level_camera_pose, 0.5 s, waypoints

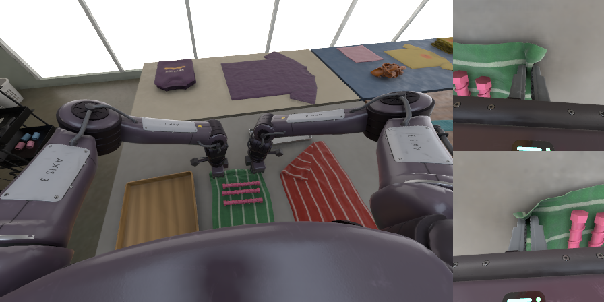R 125 650 326, 0 100 0, 14 0 -99, 5. L -40 651 306, 0 100 0, -13 0 99, 7. Base. Head -8 56. Camera 1464, 0 83 55, 100 0 0
R531663331500600500514500401005 L490663326500600500487500599007 B500500500 E500500

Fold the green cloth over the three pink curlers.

R532663329500600500514500401000 L490663323500600500487500599000
